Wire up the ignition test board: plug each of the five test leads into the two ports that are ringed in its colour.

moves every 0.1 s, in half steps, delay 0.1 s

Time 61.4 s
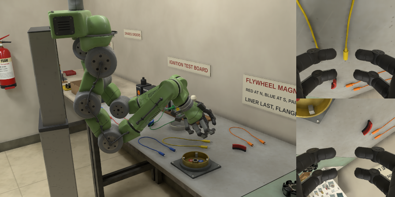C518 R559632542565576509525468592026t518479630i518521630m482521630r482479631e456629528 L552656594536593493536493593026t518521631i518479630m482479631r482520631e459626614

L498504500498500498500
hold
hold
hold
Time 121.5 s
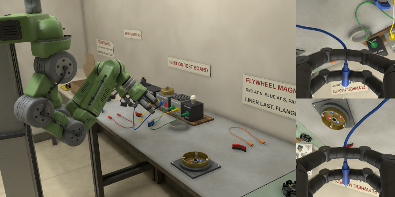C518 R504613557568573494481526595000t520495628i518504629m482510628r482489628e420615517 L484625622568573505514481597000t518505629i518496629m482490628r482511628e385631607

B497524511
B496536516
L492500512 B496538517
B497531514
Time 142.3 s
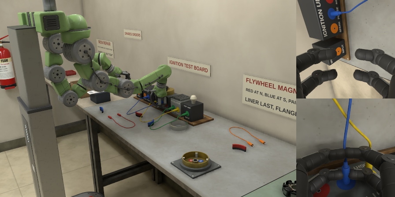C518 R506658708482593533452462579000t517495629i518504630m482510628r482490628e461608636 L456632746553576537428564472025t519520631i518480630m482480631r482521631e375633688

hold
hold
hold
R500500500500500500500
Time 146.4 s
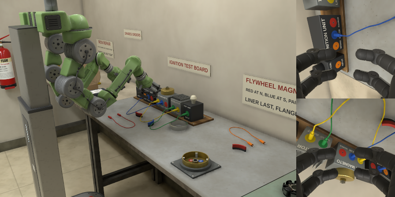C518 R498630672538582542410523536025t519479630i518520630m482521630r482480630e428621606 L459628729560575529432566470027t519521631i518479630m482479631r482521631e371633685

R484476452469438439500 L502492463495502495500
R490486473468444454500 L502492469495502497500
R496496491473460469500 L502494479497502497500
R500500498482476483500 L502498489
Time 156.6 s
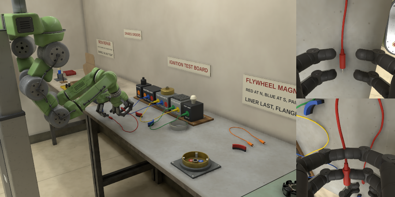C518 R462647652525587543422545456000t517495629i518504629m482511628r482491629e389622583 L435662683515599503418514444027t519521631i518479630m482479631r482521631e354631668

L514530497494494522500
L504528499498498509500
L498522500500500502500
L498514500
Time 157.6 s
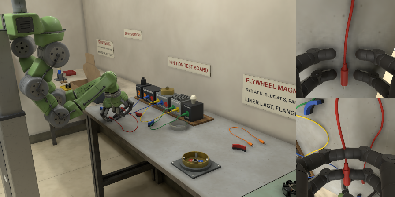C518 R462647652525587543422545456000t517495629i518504629m482511628r482491629e389622583 L438670683500600500419500442027t519521630i518479630m482479630r482521630e364627670

hold
Lt500497500i500505500m500504500r500496500
Lt500498501i500504501m500504501r500496501
Lt500498501i500504501m500504501r500496501
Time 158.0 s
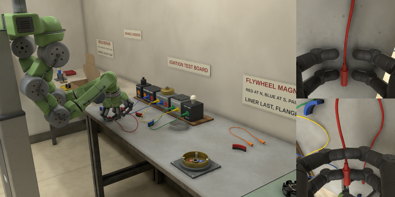C518 R462647652525587543422545456000t517495629i518504629m482511628r482491629e389622583 L438670682500600500419500442018t519516630i518483630m482483630r482517630e364627670

Lt500497500i500505500m500505500r500496500
Lt500496500i500505500m500505500r500495500
Lt500496500i500505500m500501500r500499500
Lt500496500i500505500
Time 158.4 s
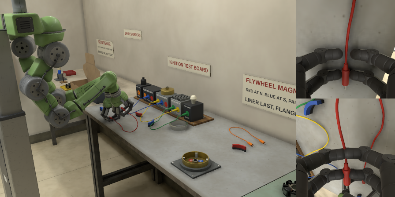C518 R462647652525587543422545456000t517495629i518504629m482511628r482491629e389622583 L438670682500600500419500442008t519513630i518489631m482488631r482513631e364627670

Lt500496500i500505500
Lt500496500i500505500
Lt500496500i500505500
Lt500496500i500506500
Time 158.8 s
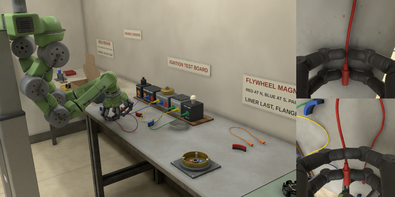C518 R462647652525587543422545456000t517495629i518504629m482511628r482491629e389622583 L438670683501600500419500442000t519509631i518493631m482487631r482513631e364627670

Lt500500499i500502499m500502499r500499499
Lt500489491i500517487m500518489r500483489
Lt500480482i500530472m500530475r500470475
Lt500474476i500535461m500536464r500464465
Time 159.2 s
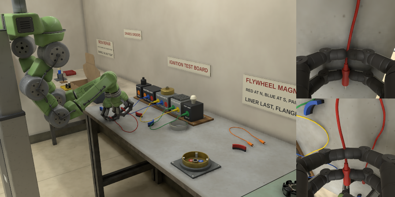C518 R462647652525587543422544456000t517495629i518504629m482511628r482491629e389622583 L438670683500600500419500442000t519507630i518496630m482490630r482512629e364627670

L498498500t499476479i500533465m500534467r500465468
L498494500i500532466m500534468
L498488500m500534469
R498496500502506502500 L498474498
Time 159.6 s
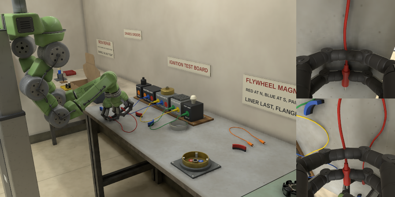C518 R462647652525587543422545456000t517495629i518504629m482511628r482491629e389622583 L438670683500600500419500442000t517505628i518497629m482490628r482511628e364627670

R498492500505514505500 L498460500t502477480r500465469
R497486503508522509500 L497454503502504498500
R495480505513532512500 L495452505502512498500
R493474506518544517500 L488454511505526493500t499477480
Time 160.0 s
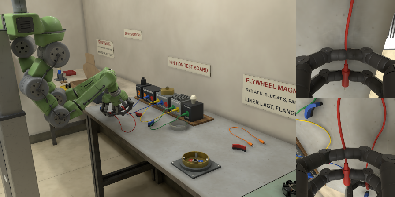C518 R462645653527586544415542469000t517495629i518504629m482511628r482491629e388622583 L437662683502600501417502444000t520505629i518496629m482490628r482511628e365626670

R493470506521552520500 L481456518510540488500
R493466508523558522500 L475454528515556485500t498477479
R493464508525560523500 L471450535521570483500
R493464508528560525500 L467446540529578484500i500534464
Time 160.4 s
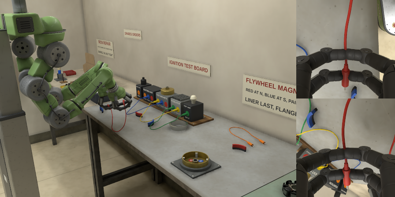C518 R461639654532583546405531511000t517495629i518504629m482511628r482491629e388623582 L434652688513599506404514475000t519504629i518496629m482490628r482511628e360625670

R493466508528558525500 L466444540534580485500
R493466508528558527500 L466444540538580486500
R495464507530558526500e502496500 L466444540540580487500
R495464507532558526500 L467444540545578490500
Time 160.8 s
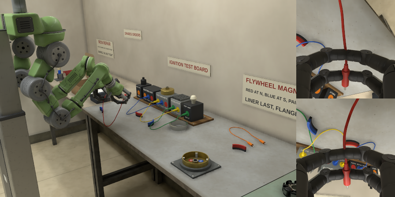C518 R460631656537579548417506555000t517495629i518504629m482511628r482491629e389623582 L428640697532593518410524537000t518505629i518496629m482490628r482511628e349626669

R493464508532556526500 L466444540550576494500
R493468508532554526500 L466444540552572495500
R495468507530550524500 L469446537553566497500
R497474505525540521500 L474456532549554498500
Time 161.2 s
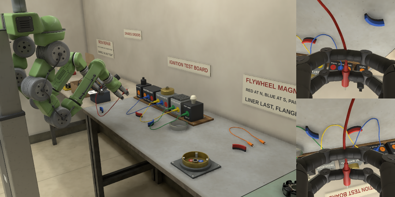C518 R460624658543575550447477581000t517495629i518504629m482511628r482491629e390623583 L421627706550583527446505584000t518505629i518496629m482490628r482511628e338626666

R497480503522530516500 L477464525541542500500
R496486501514522509500 L483476518529528500500
R498490500509514506500 L490484510518516500500
L495494503508508500500
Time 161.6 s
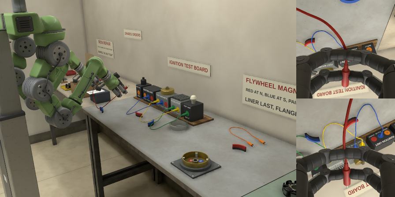C518 R459620658546573551466462586000t517495629i518504629m482511628r482491629e390624583 L418621711558575532470483594000t518505629i518496629m482490628r482511628e332627664

hold
hold
L500498498
L500498498
Le491492494 B506494500
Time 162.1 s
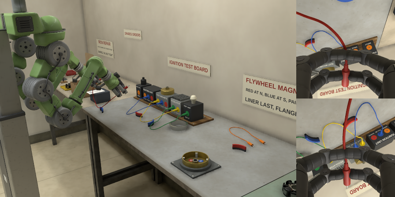C518 R459620659546573551469459586000t517495629i518504629m482511628r482491629e391624584 L417620712559573533474479594000t518505629i518496629m482490628r482511628e331627664

Le488490492 B516485500
B527475500
B536467500
B542461500
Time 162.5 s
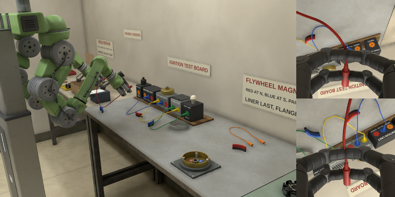C518 R469619658546572551469460586000t517495629i518504629m482511628r482491629e399624583 L426619711560573533473479594000t518505629i518496629m482490628r482511628e339626662

B543459500
B541462500
B535468500
B526476500
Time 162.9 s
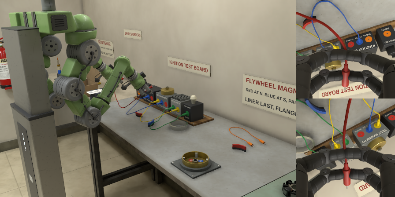C518 R496620656546573551469459586000t517495629i518504629m482511628r482491629e423624581 L454620709559574533474479594000t518505629i518496629m482490628r482511628e363626660

B515486500
hold
hold
hold
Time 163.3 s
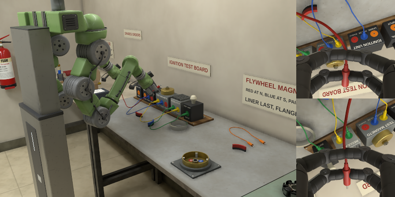C518 R503620655546573551469459586000t517495629i518504629m482511628r482491629e434624580 L461620708559574533473479594000t518505629i518496629m482490628r482511628e373626659

hold
hold
hold
hold
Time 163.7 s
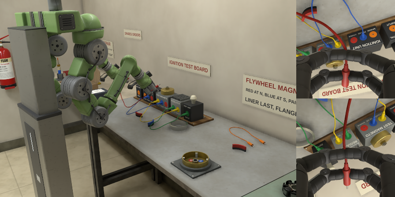C518 R502620655546573551469459586000t517495629i518504629m482511628r482491629e433624580 L459620708559573533473479594000t518505629i518496629m482490628r482511628e373626660

hold
hold
hold
hold
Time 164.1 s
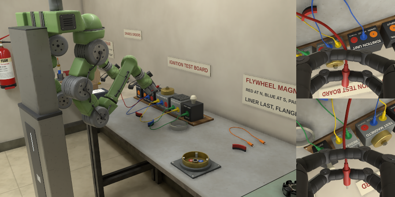C518 R502620655546573551469459586000t517495629i518504629m482511628r482491629e433624580 L460620708559573533473479594000t518505629i518496629m482490628r482511628e373626660

hold
R502516518492486493500 L505510503497498505500
R502534538483470485500 L512522510494494511500
R502550557477458478500 L523542522490486522500
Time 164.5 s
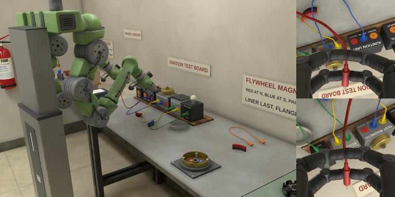C518 R502622658545573551462464585000t517495629i518504629m482511628r482491629e434624581 L461621709557575533473480594000t518505629i518496629m482490628r482511628e374626660

R503554561475452477500 L533564532487480533500
R503538544482464481500 L540576536484476540500
R501520522492482490500 L543580540484474542500
R499506506497494497500 L543580538487474544500
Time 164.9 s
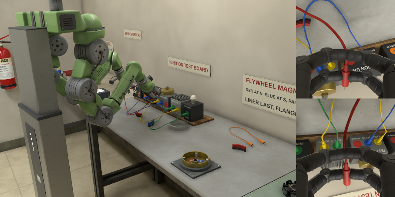C518 R503632669541575551436484575000t517495629i518504629m482511628r482491629e437625584 L468636716531590531464481591000t518505629i518496629m482490628r482511628e388623667

R498500498500498500500 L543580538489472543500
L545576540492474540500
R498498498 L547566539495476534500
L539546531497484525500
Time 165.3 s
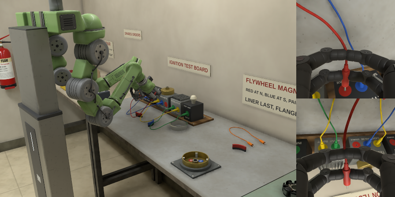C518 R503632669540575552435484574000t517495629i518504629m482511628r482491629e437625585 L477653724496596526453475585000t518505629i518496629m482490628r482511628e409615676

L529528522499492515500
L519512512
L509502506
L503498503
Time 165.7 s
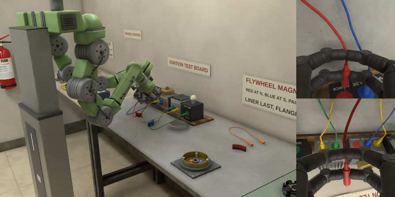C518 R503632669540575552435484574000t517495629i518504629m482511628r482491629e437625584 L482659729484596525451471582000t518505629i518496629m482490628r482511628e422610682

hold
L500500500
hold
L500498498500498500500
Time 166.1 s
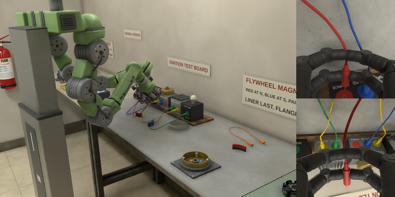C518 R503632669540575552435484574000t517495629i518504629m482511628r482491629e437625584 L483659729485596525451471582000t518505629i518496629m482490628r482511628e423609682

L498498498
hold
L502500502
L507498503
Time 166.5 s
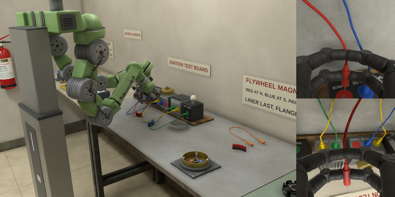C518 R503632669540575552435484574000t517495629i518504629m482511628r482491629e437625584 L483659729485596525450471581000t518505629i518496629m482490628r482511628e423609682

L509498504500498500500
L509498504
L509498504
L507498505
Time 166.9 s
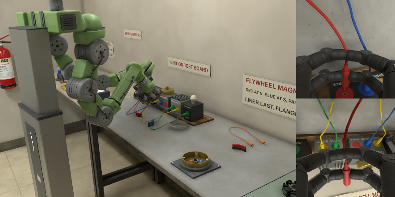C518 R503632669540575552435484574000t517495629i518504629m482511628r482491629e437625585 L485659730484596525449471581000t518505629i518496629m482490628r482511628e425608683

L507496505
L507498505
L509498504
L507498505
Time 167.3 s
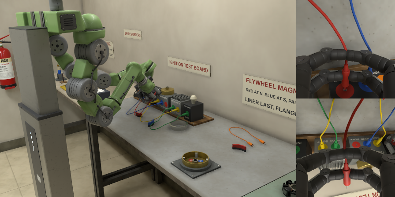C518 R503632669540575552435484574000t517495629i518504629m482511628r482491629e437625584 L487659731484596525449471581000t518505629i518496629m482490628r482511628e427607684

L508498507
L510498508
L514498507
L512498508
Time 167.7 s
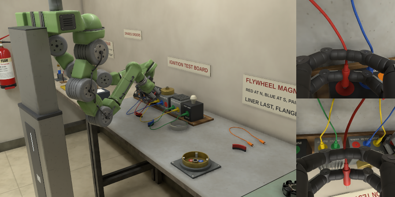C518 R503632669540575552435484574000t517495629i518504629m482511628r482491629e437625585 L489659732484596525449471581000t518505629i518496629m482490628r482511628e428605685

L514496509
L517496511
L519494512
L521496514
